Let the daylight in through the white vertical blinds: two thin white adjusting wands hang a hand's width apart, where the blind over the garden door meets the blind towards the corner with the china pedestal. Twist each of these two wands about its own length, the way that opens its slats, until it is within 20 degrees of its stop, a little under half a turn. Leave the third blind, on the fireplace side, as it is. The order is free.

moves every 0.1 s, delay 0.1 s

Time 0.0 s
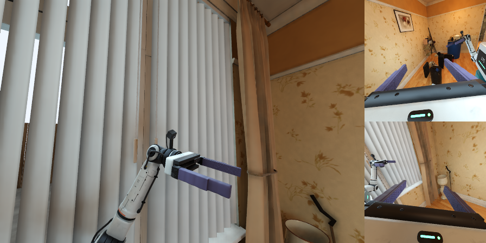C495 R605549197514515598592536481128e563606121 L539528325583514446445500416128e451585345

hold
R500502500 L500502500
R500508500e500509500 L500509500e500509500
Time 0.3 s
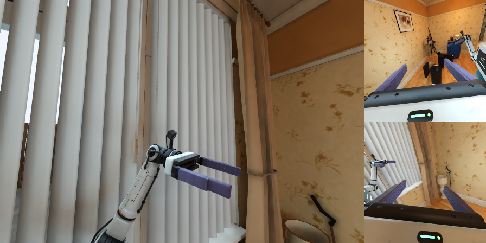C495 R605549197514515598592536481128e562606121 L539528325583514446445500416128e451585344

R500517500e501517500 L500517500e500517500
R500523500e499522500 L501522500e500522500
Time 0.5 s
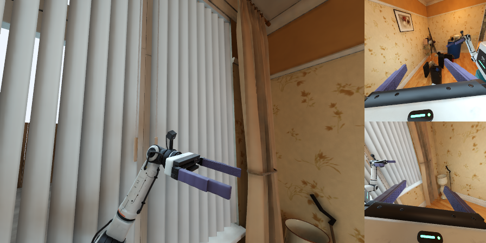C495 R605549197514515598592536481128e562606121 L539529325583514446445500416128e451585344

R500526500e497525502 L500526500e500525498
R500524500e498524502 L500525500e500525498
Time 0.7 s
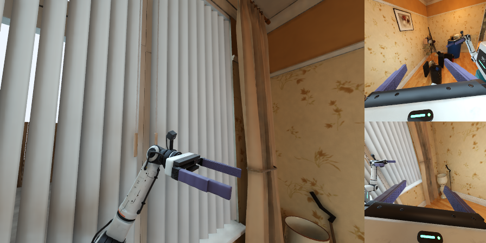C495 R605550197514515598592536481128e562607122 L539530325583514446445500416128e451586344

R500521500e500520500 L500521500e500521500
R500519500e501519499 L500518500e500518501
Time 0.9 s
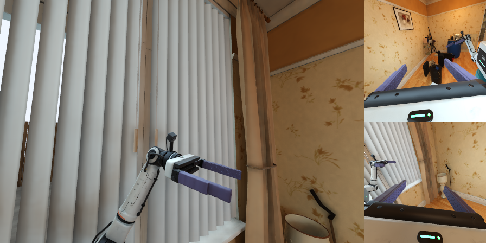C495 R605551197514515598592536482128e561607122 L539530325583514446445500416128e451586344

R500519500e501519499 L500519500e500519501
R500517500e502518499 L500518500e500518501
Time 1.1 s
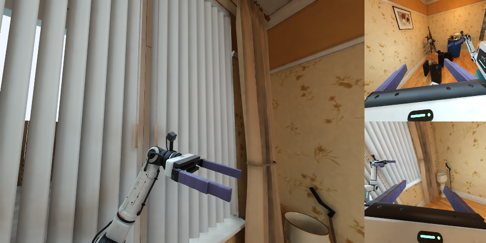C495 R605550197514515598592536481128e562607122 L539529325583514446445500416128e451586344

R500512500e504514497 L500513500e500513502
R500505500
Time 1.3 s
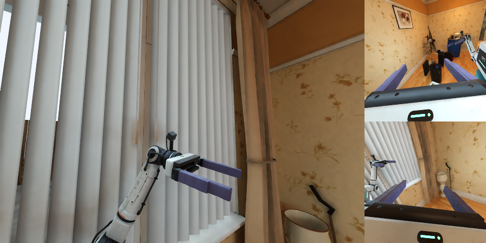C495 R605549197514515598591536481128e562606121 L539528325583514446445500416128e451585344

hold
hold
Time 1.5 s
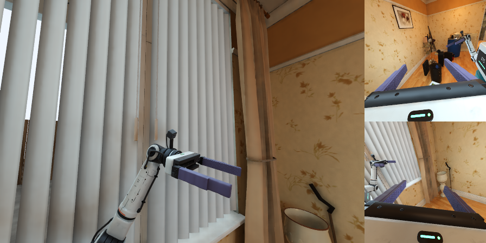C495 R605548197514515598592536481128e563606121 L539528325583514446445500416128e451584345

hold
hold
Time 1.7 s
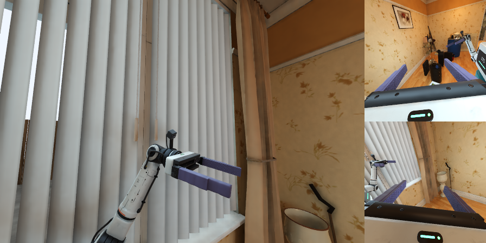C495 R605549197514515598592536481128e563606121 L539528325583514446445500416128e451585345

L505488493495502494460
L510475487489503488460
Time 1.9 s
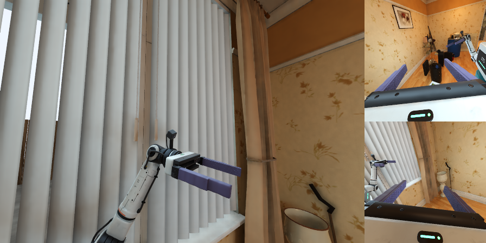C495 R605549197514515598592536481128e563606121 L540526324583509444444500417128e453586344

L510470486487504487460
L507469488487504487460
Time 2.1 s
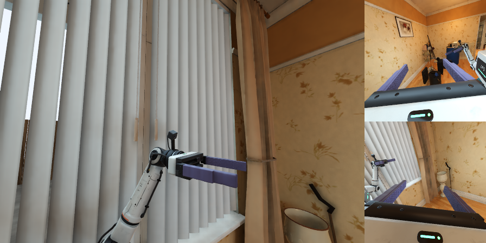C495 R605549197514515598591536481128e563606121 L542519321581495442442497419099e457589344

L505469490486504487460
L503469492486504487460
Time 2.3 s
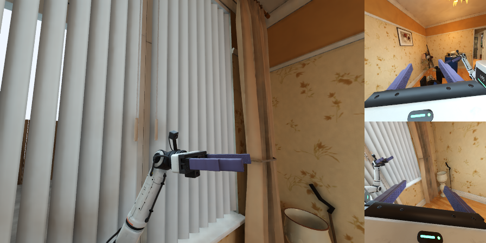C495 R605549197514515598592536481128e563606121 L543512319578481440439495421074e462592343

L501468494486503487462
L499469497486503487500
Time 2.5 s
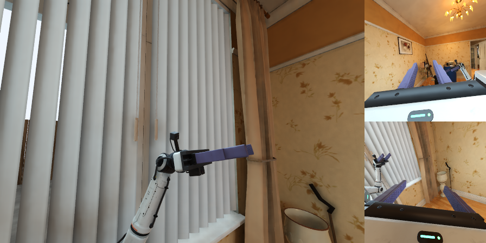C495 R605549197514515598591536481128e563606121 L543507317575471441437493423041e464594342

L496470499485503487500
L495470501485503488500
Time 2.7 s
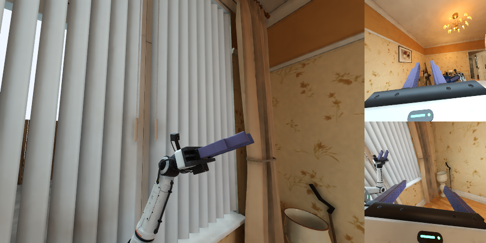C495 R605549197514515598592536481128e563606121 L543498317569454444433490426036e471598339

L493470504485503488500
L492471506485503488500
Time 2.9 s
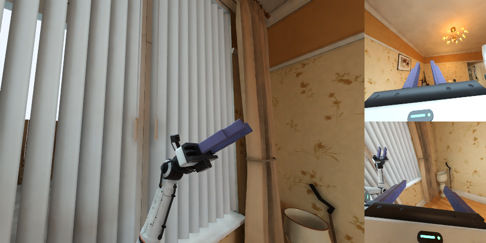C495 R605549197514515598592536481128e563606121 L541491318563442448431488429036e475600338

L491473508485503489500
L489474510485503489500
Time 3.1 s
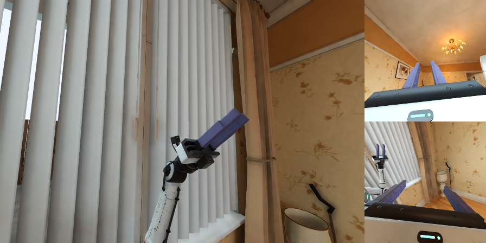C495 R605549197514515598592536481128e563606121 L539485319556431454428486432036e479602336

L488475512484502489500
L488477514484502489500
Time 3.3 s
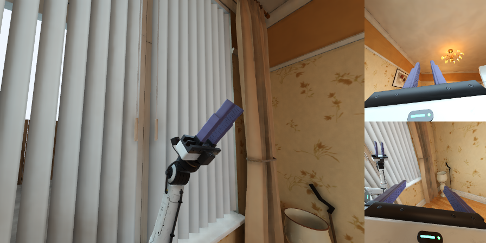C495 R605549197514515598592536481128e563606121 L537479322549422462425484435036e482603334

L487479516484503490500
L486481517484503490500
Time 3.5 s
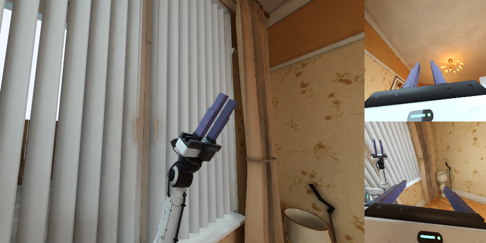C495 R605549197514515598592536481128e563606121 L534475326542414471423482439036e486604333

L485483518483502490500
L486484520483502490500
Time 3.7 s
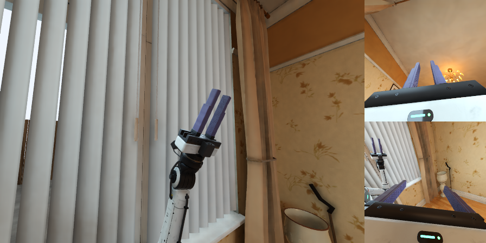C495 R605549197514515598592536481128e563606121 L530471330535408482420481443036e488605331

L485486522483502491500
L485488523483502491500
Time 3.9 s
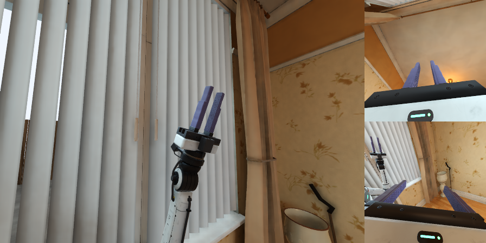C495 R605549197514515598591536481128e562606121 L527467334528404494418479447036e488604332

L484491523483501491500
L485492523483501492500
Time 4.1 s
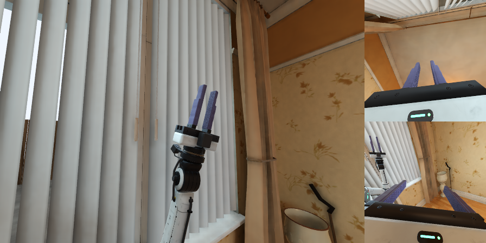C495 R605549197514515598592536481128e563606121 L524465340522403506416478451036e488603333

L484494523483502492500e492489511
L483497524483502492500
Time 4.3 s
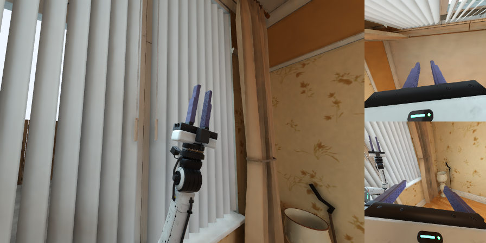C495 R605549197514515598592536481128e563606121 L520464345516403518414477455036e486601335

L484499524482501493500
L484500523482501493500
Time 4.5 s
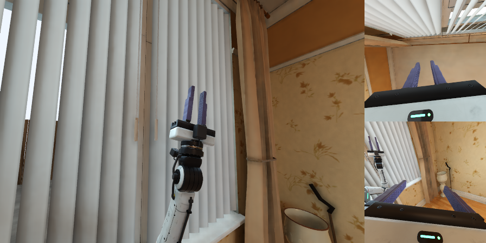C495 R605549197514515598591536481128e563606121 L517463350511406531412476459036e486598337

L483502522482501493500
L483504522482501493500
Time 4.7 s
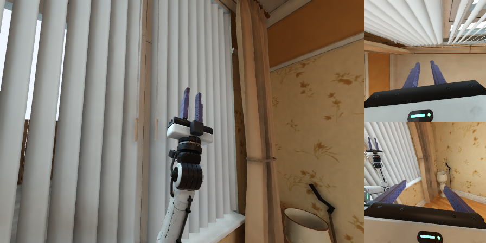C495 R605549197514515598592536481128e563606121 L513464355506410544410476463036e488596338

L482506520482501494500
L480507518481501494500
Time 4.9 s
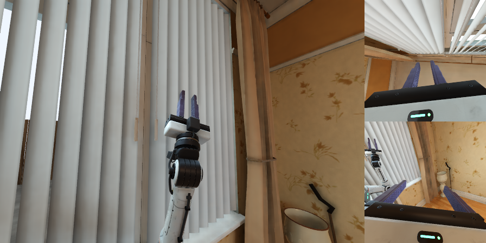C495 R605549197514515598592536481128e562606121 L509465360503417555409475467036e492593338

L478508517481501494500
L477509515482501494500
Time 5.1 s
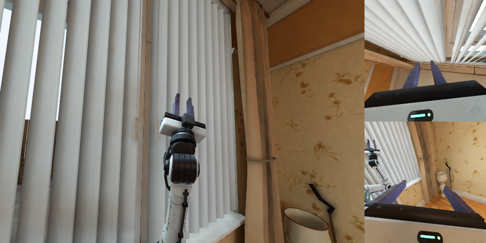C495 R605549197514515598592536481128e563606121 L504467363500426567407475472036e497589338

L473511513482501494500
L471512510481501494500
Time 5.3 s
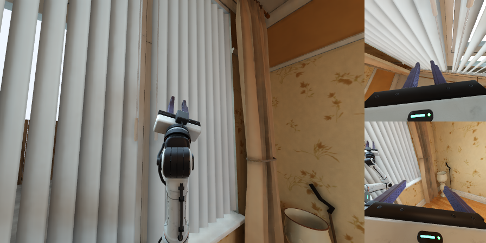C495 R605549197514515598592536481128e563606121 L498469366497435576406476476036e501584339

L468513507481501494500e515464505
L464515505481501494500
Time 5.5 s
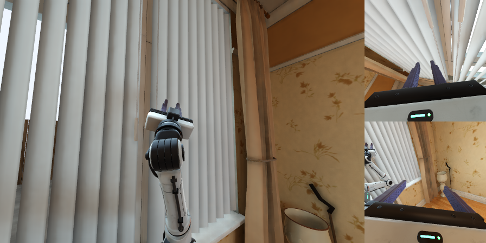C495 R605549197514515598592536481128e562606121 L491472368496447585405477480036e504576340

L459518503481502494500
L458519500482503494500
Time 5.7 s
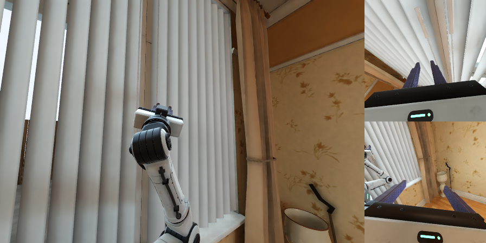C495 R605549197514515598592536481128e563606121 L485475368495457590404478484036e505572340

Re500501500 L457522497483503493500e511449497
L456525496483504492500e519444487
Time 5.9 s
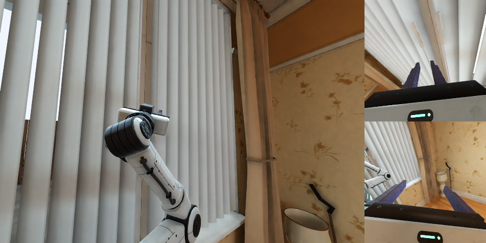C495 R605549197514515598592536481128e563606121 L473481368495472596402482490036e508556341

L459527494484507491500e525432473
L460529493485508490500e526421458
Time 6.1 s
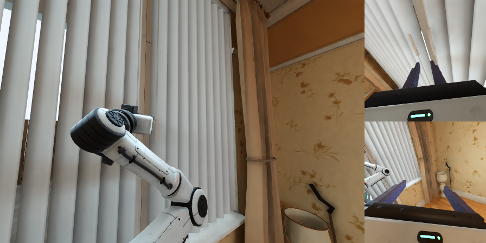C495 R605549197514515598592536481128e563606121 L463486367500484599401488498036e513541335

L466531492486510491500e514417450
L473531492488510492500e496426455
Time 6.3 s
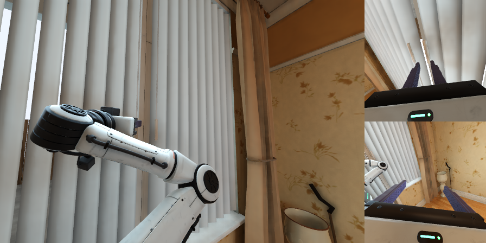C495 R605549197514515598592536482128e563606121 L456493365508493600400495507036e517522324

L485520495492506495500e492458474
L495507499e497488491
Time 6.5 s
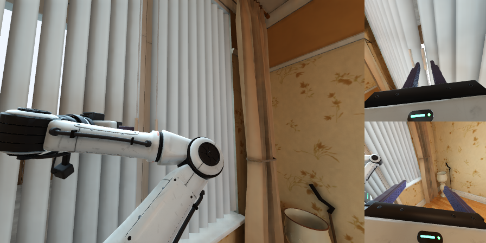C495 R605549197514515598592536482128e563606121 L452498364514498599401500514036e515512318

hold
hold
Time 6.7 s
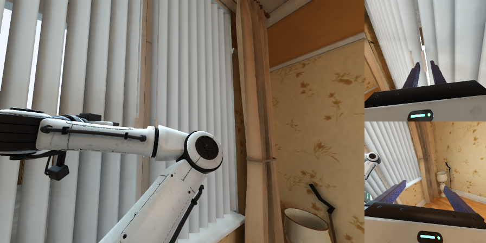C495 R605549197514515598591536481128e563606121 L452498364513500599401500513036e514511317

hold
hold
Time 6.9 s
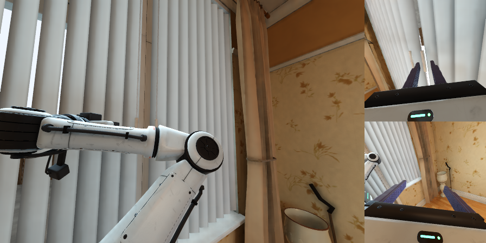C495 R605549197514515598592536481128e563606121 L452498364513500599401500513036e514511317

L505496519500502500493e507496488
L509492536500505500500e509488476
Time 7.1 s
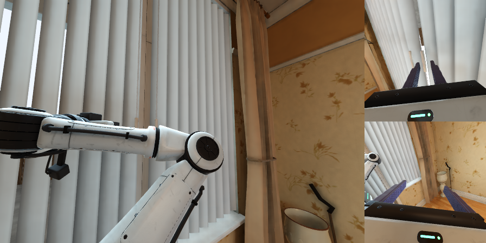C495 R605549197514515598592536481128e563606121 L453498367514500599401500514036e516511315

L509493538500505500500e504485476
L506496531500504500500e500491488
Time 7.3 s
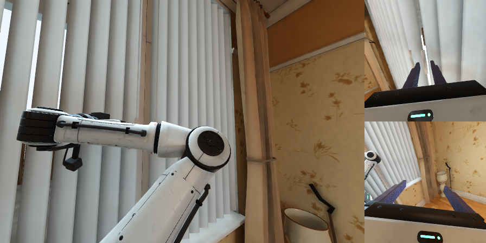C495 R605549197514515598592536481128e563606121 L455496376519500598402500519029e516507310

L505499524500503500500e498498499
L503500518
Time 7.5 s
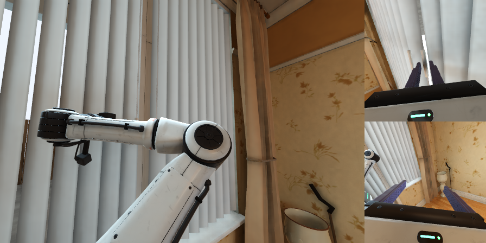C495 R605549197514515598592536482128e563606121 L456495381522500598402500522029e516506310

L501500510
L501500503
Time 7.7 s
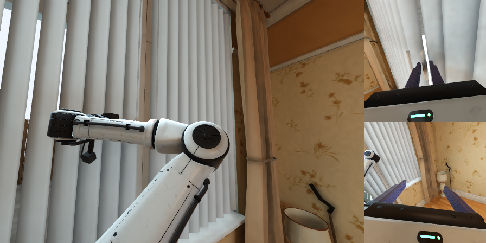C495 R605548197514515598592536481128e563606121 L456495384522500598402500522029e516507310

L500500500500500500500
hold
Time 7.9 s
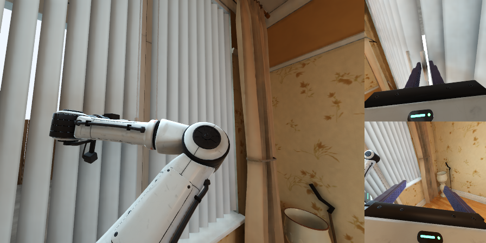C495 R605548197514515598592536481128e563606121 L456495384522500598402500522029e516507310

L500500500500500500471
hold
hold
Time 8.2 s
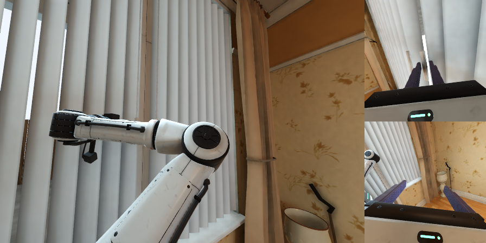C495 R605549197514515598592536481128e563606121 L456495384522500598402500522026e516507310

hold
hold
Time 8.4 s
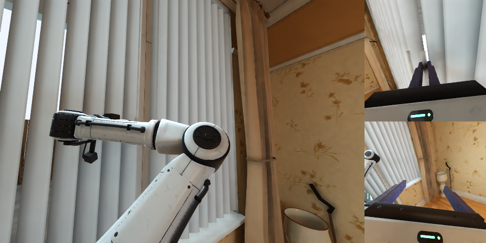C495 R605549197514515598591536481128e563606121 L457495384522500598402500522016e516507310

hold
L499500500500499500500
L498500500500492500500
L497500500500485500500
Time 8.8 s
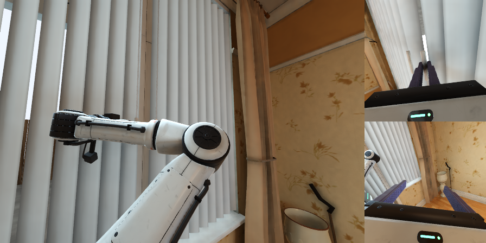C495 R605549197514515598592536481128e563606121 L457495384520500598402500520016e519510310

L497500500500482500500
L498500500500482500500
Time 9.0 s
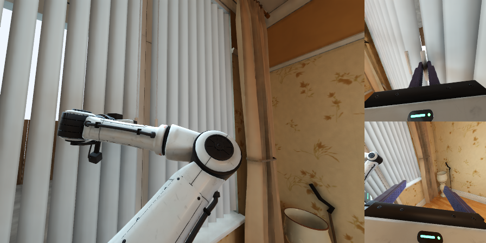C495 R605549197514515598591536481128e563606121 L456495384506500600400500506016e526517308

L498500500500482500500
L498501500500482500500
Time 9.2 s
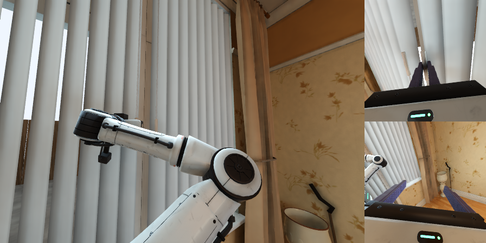C495 R605549197514515598591536481128e563606121 L456495384495500600400500495016e529522308

L498501500500482500500
L499501500500482500500e510544506
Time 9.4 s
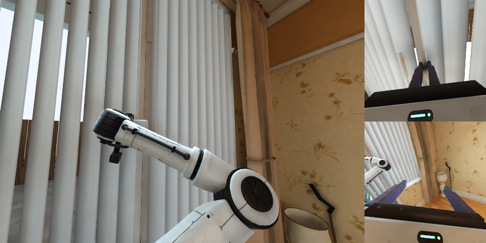C495 R605549197514515598591536481128e563606121 L455495384476501597403500476016e535535306

L499501500500483500500
L500501500500483501500
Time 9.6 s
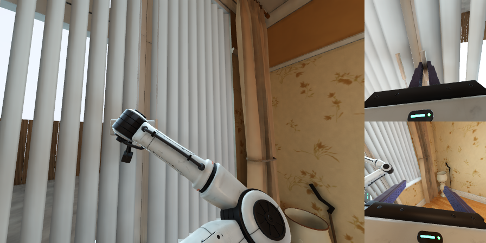C495 R605549197514515598592536481128e563606121 L454495383462501592408500462016e537545308

L500501500500483501500
L500501500500483500500
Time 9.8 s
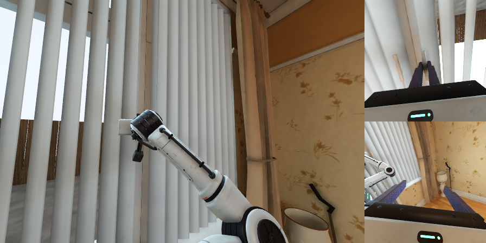C495 R605549197514515598592536481128e563606121 L454495383449501586414500449016e537551309

L501501500500483500500
L501501500500483501500
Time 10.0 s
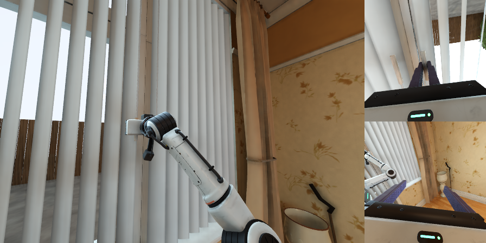C495 R605549197514515598592536481128e563606121 L454495383440501580420500440016e537554309

L501501500500483501500
L502501500500483500500
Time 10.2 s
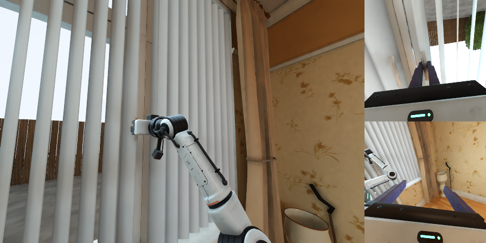C495 R605548197514515598592536481128e563606121 L453495382426500568432500426016e534560315

L502501500500483500500
L502501500500485500500
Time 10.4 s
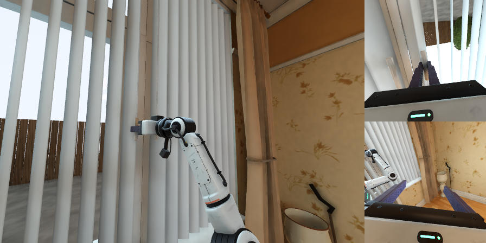C495 R605548197514515598592536481128e563606121 L453495382417500556444500417016e531563319

L503501501500492500500
L503501502500498500500
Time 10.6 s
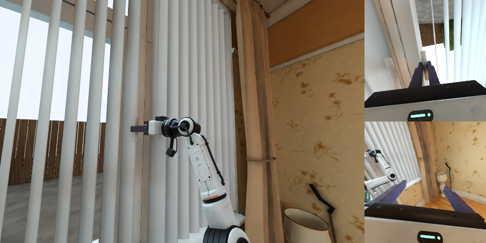C495 R605548197514515598592536481128e563606121 L453495382411500546454500411016e529563322

hold
hold
